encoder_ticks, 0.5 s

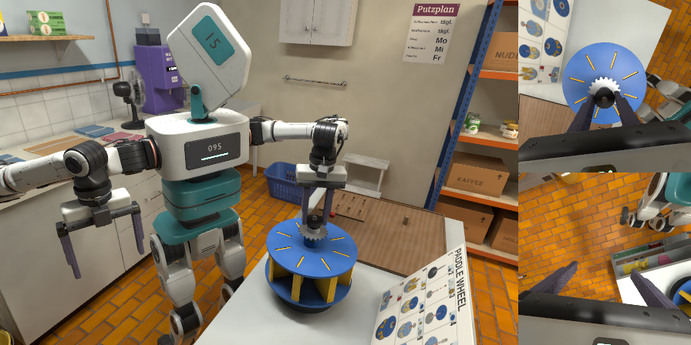R joints 109 84 -83 120 -75 110 -140, 328 -383 260, 0 0 -100, 0 100 0, 128. L joints 102 28 -82 86 100 -104 -159, 490 131 267, -1 0 -100, -63 -78 0, 46. Torso joints 385. Base. Camera 974 -443 768, -72 54 -44, 59 80 3
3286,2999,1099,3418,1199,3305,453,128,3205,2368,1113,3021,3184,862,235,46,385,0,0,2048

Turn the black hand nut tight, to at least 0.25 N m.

3287,2998,1100,3417,1200,3306,453,128,3224,2370,1087,3021,3196,879,784,58,384,0,0,2048
